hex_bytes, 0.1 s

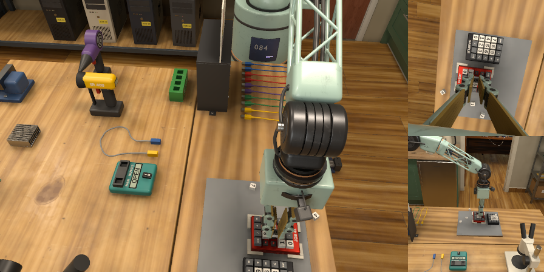R 168 709 344, 0 100 0, -100 0 9, 14. Base. Camera 790, 0 75 67, 100 0 0

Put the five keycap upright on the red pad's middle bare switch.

7F4802825800800800EDE800800800
